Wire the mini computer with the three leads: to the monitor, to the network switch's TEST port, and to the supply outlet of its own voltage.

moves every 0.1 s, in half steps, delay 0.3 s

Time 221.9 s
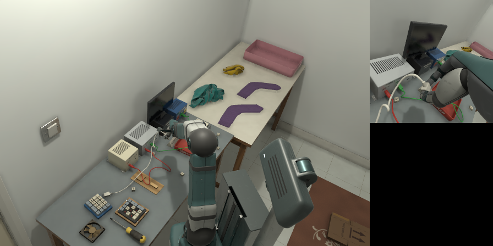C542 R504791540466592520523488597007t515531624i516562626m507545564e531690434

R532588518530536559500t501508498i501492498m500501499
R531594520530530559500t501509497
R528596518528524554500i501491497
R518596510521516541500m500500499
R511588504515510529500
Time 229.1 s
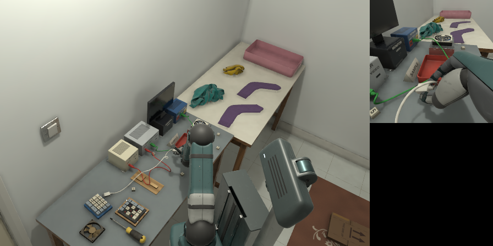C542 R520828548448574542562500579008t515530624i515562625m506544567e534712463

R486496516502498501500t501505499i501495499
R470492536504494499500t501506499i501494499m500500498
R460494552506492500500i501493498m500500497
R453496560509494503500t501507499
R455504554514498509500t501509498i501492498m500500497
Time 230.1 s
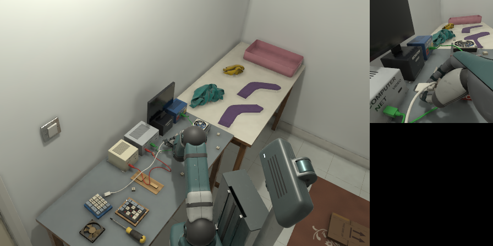C542 R506829565441564549559494580007t515531624i515561625m506544563e528722470

Rt500507498i500493498m500500499
R497502501
R500500500502500501500
Rt501507498i501493498
hold
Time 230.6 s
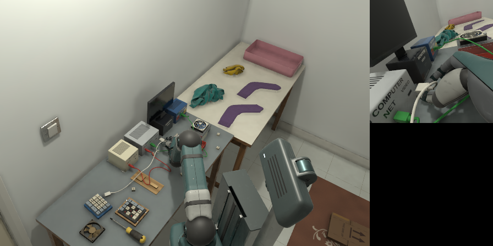C542 R501833570435551557563494578007t515531624i515562625m506545563e525733475

R500500500497500501500
R497502501495500502500
R495504502490502503500
R492508504485502505500
R492508506483502507500
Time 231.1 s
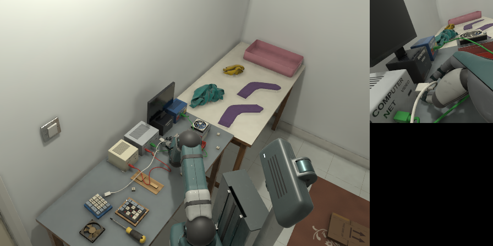C542 R501833570435550556563495578007t515531624i515562625m506545562e525734476

R494506506485502505500
R494504504490502503500
R497502501493500502500
hold
R500500500500500500500
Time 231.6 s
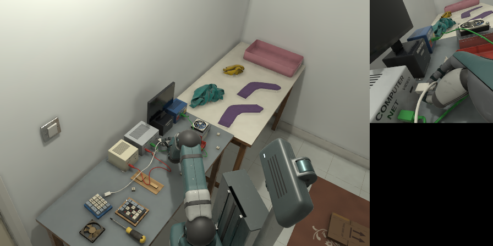C542 R499835571433554551564507576007t515531624i515562625m506545562e524733475

hold
hold
R497500501
R492502504502500501500
R492502504
R495500502500500500500
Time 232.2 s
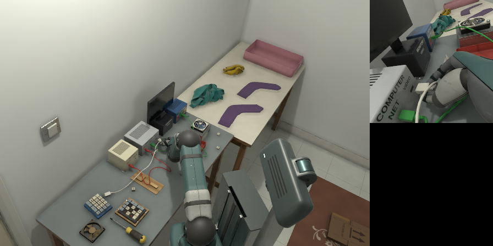C542 R498836571433555550564509576007t515531624i515562625m506545562e524733475

R495500502
R495500502
R497500501500500500500
R497498501
hold
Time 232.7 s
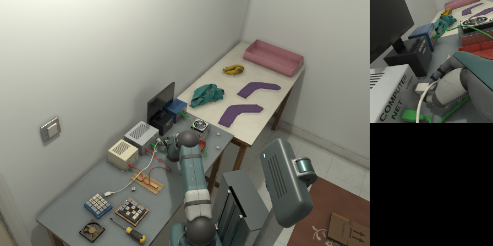C542 R497836572433554550564509576007t515531624i515562625m506545562e523734475

R499500502t501508498i501492498
Rt501510498i501490497
Rt501512497i502488496
Rt502514496i503485495
R499502502t503516495i503484494
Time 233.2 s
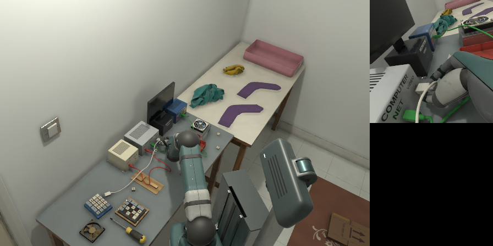C542 R497836572432554550564509576007t515531624i515562625m506545562e523734475

R499504504t503517494i503483494
hold
R497502503
R497502503
R496502505
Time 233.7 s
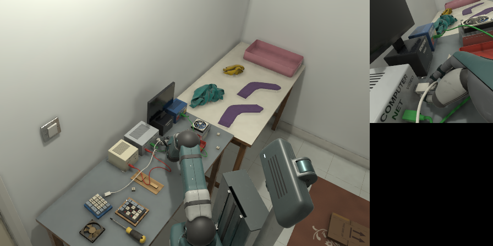C542 R497836572432554550564509576006t515532624i516561625m506545562e523734475

R498502506
hold
R498500506
R496498505
hold
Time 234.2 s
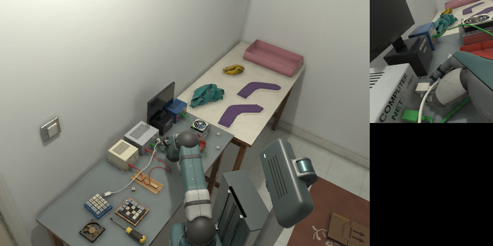C542 R497837573432554550564509576006t515532623i516561625m506545562e523735476

hold
hold
R497500503t505518494i503481493
R497500503501502504500i502481493
hold
R494500504499502504500
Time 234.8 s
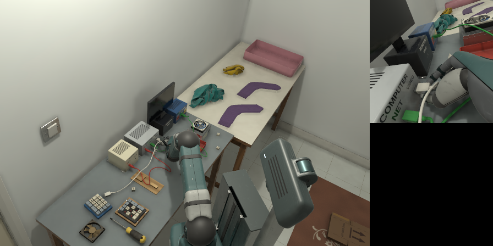C542 R496837573432554550564509576006t514532623i516561625m506545562e523735476

R492500506499500502500
R488500504
R486502504
hold
R487500506
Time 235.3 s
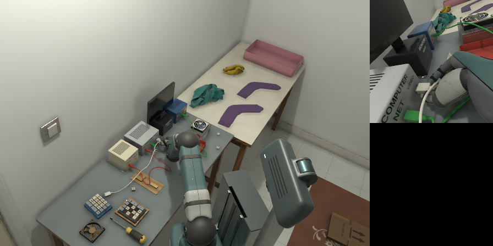C542 R496837573432552551565511575006t515532623i515561625m506545562e523735476

R489498507
hold
hold
R493498508502496494500t505520493i504479492
R497498509503494491500t505521492i504478491
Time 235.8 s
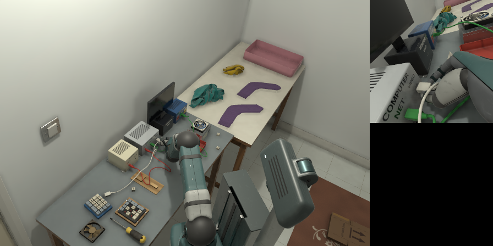C542 R496837573431552550564511576006t515532623i515561625m506545562e523735476

R499498510503496492500t505522492
Ri504477491
R496500505500500500500
hold
R495500507
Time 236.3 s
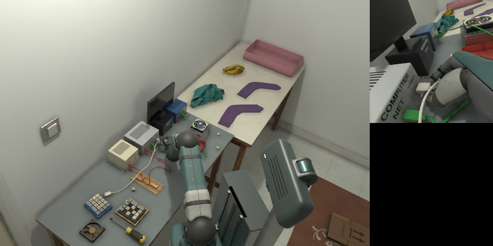C542 R496837573433555550563507577005t515532623i515561625m506545562e523735476

R493500508
R491500507501498498500
R489498507
R487496506501498498500
R485498505
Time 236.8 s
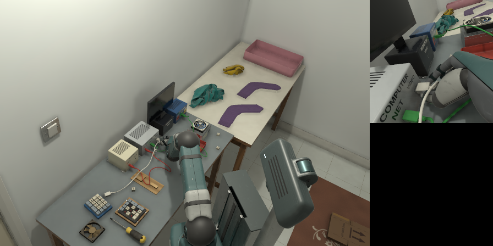C542 R496837573433555549563508577005t515533623i518561625m506545562e523735476

R487500506503498499500t506521492
hold
R489502507
hold
hold
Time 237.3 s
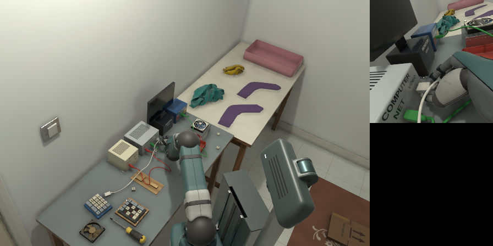C542 R496836573433556549562507578005t515533623i517562625m506545562e523735476

hold
R485502507t507526489i504470486m500500501
R482504509501498498500t507528488i504469484
R481504510t503529488i505469485
R481502510500498500500t503530487
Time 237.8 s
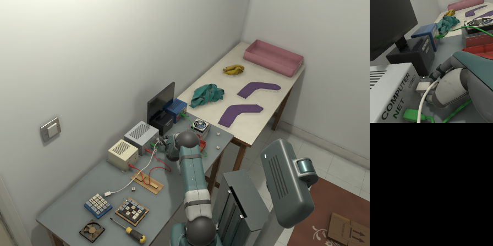C542 R496836573433556549562506578005t516533623i517562625m506545562e523735476

R479502512
hold
R489500502
hold
R488500504
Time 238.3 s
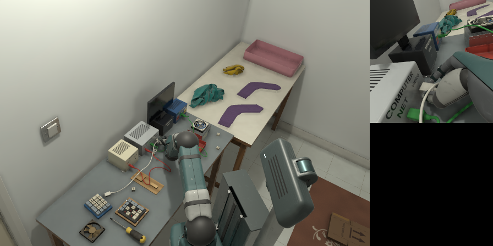C542 R494837574433556548562506579005t512534623i515562625m507545563e522736476

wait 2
R489498507501498498500
R488496509
R487494508
R483496507503498499500
R481498506
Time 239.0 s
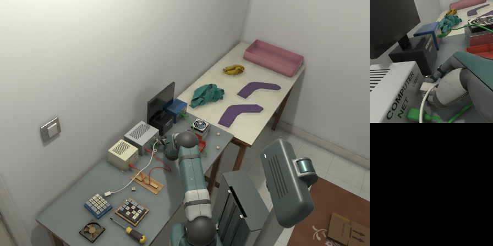C542 R494837574433556548561506579004t512534623i515562625m507545563e522736476

R481498506502498501500
R480498508
R482500509i506467485
hold
hold
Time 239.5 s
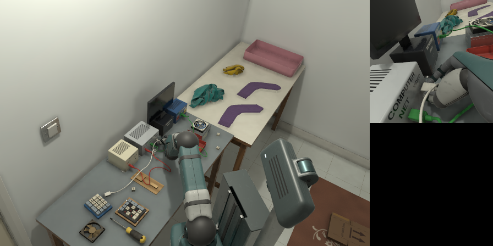C542 R493836574433557548561506579004t510535623i515562625m507545563e522736476

R480498508
R478498509503496499500
R477498511
hold
R476498513
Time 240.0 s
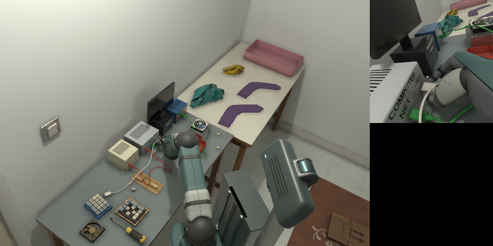C542 R493836574433557548561506579003t509536622i515563626m507545563e522736476

hold
R478500509t510528488i507465483
hold
hold
R484502503t510526490i507466485
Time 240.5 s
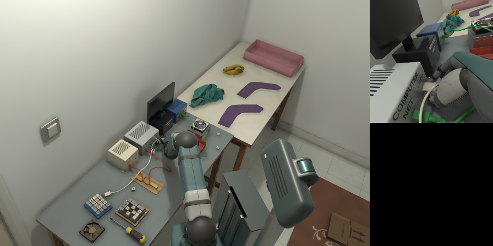C542 R492836575433557547560506580003t508536622i515564626m507545563e521736476

R489504500501500503500t510523491i506469487
R494504498t509521492i505470488
R497504497501502503500t508520493i505471489
R497502497t508519493i505472489
R497502497i503473489
R499502497t507519494i505473490
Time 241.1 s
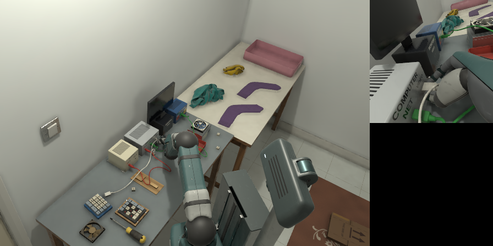C542 R492836575432556548561506579003t509536622i516564626m507545563e521736476

Rt507518494
Ri505474490
hold
Ri502474490
Rt504511496i498480492m500499502
R496498501500500500500t503498500i498493497m500500506
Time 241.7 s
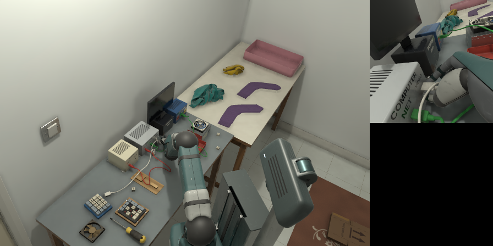C542 R493836574432555548561506579004t511536623i517564627m507545563e522736476

R495502496t504489501i499505499m500499506
R495500496t504488501i498506499m500499509
Ri498505499m499499509
Rt500496500m499500505
Rm500501505
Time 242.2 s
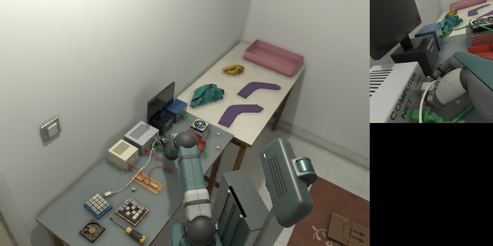C542 R493836574432555548561507579008t514532623i517566626m507544567e522736476

R499502502i500499500m500501504
hold
hold
Rm500502502
hold
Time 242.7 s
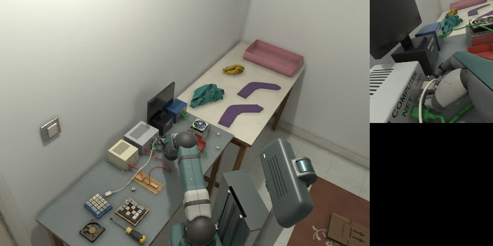C542 R492836574432555548561507579018t515524624i515571625m506543575e522735476

R500500500
R512496491500502500500m500501501
R523490483500504500500
R530486476500504500500m500500499
R533484473500504500500m500500498
R539478469500506500500
